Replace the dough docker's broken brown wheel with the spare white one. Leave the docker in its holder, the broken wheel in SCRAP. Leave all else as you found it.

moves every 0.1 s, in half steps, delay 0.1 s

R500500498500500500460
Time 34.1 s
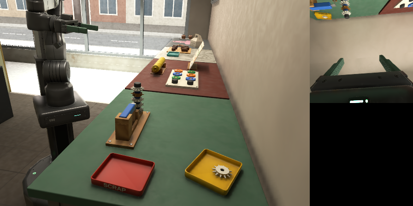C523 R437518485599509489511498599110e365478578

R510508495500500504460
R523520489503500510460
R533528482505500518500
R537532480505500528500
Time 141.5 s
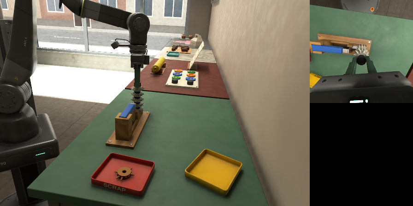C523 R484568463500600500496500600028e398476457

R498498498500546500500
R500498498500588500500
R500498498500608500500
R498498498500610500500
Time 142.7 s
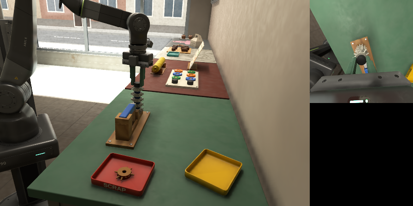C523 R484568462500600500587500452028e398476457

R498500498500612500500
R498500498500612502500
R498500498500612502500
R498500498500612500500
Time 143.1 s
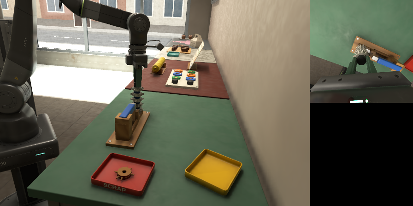C523 R484568462500600500522500402028e398476457

R498500498500610500500
R498500498500610500500
R498500498500612500500
R498500498500612500500
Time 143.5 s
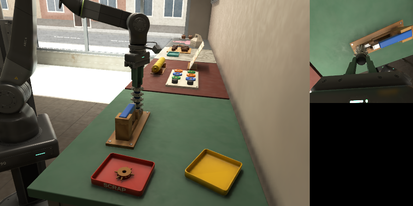C523 R484568462500600500443500418028e398476457

R498500498500612500500
R500500498500612500500
R500500498500612500500
R498500498500612500500
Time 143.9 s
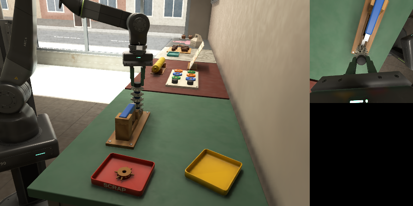C523 R484568462500600500401500488028e398476457

R498500500500610500500
R498500500500610500500
R498500498500612500500
R498500498500604500500
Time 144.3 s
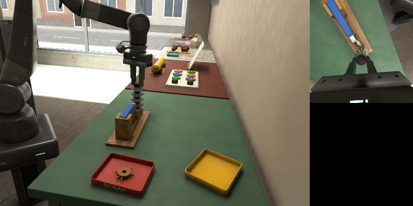C523 R484568462500600500432500573028e398476457

R498500498500566500500
hold
hold
hold
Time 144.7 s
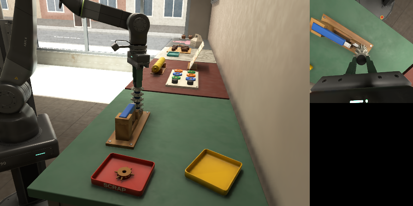C523 R484568462500600500455500590028e398476457

R498500498500500500510
R498500498500500500508
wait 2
R500498500
R500498500
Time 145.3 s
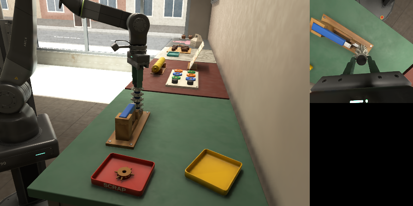C523 R484569462500600500456500590038e398476457

R498498500500476500500
R498500498500430500500
R498500498500400500500
R498498498500390500500
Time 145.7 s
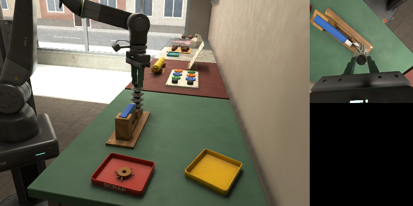C523 R484568462500600500436500576036e398476457

R498498500502388500500
R498498500502388500500
R500500498500388500500
R500500498500388500500
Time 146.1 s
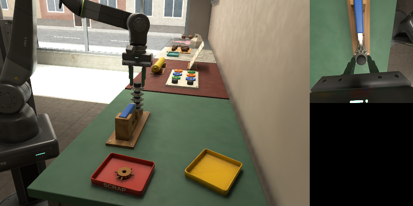C523 R484568462500600500400500504036e398476457

R498500500500390500500
R498498500500390500500
R498498500500388500500
R498498498500388500500
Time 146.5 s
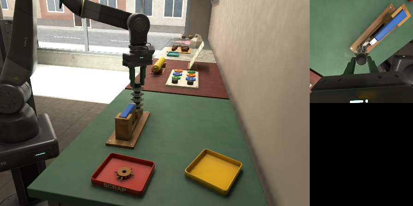C523 R484568462500600500430500429036e398476457

R498500498500388500500
R498500498500388500500
R498500500500388500500
R498498500500390500500
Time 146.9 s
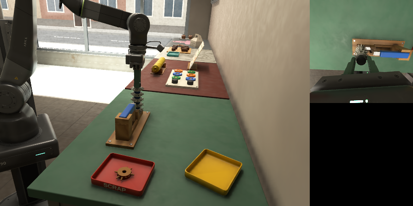C523 R484569462500600500506500400036e398476457

R498498498500390500500
R498498498500388500500
R498498498500388500500
R500498500500388500500
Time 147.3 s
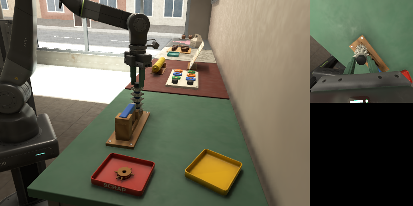C523 R484568462500600500578500438036e398476457

R500500500500388500500
R498500500500388500500
R498500498500390500500
R498498498502390500500
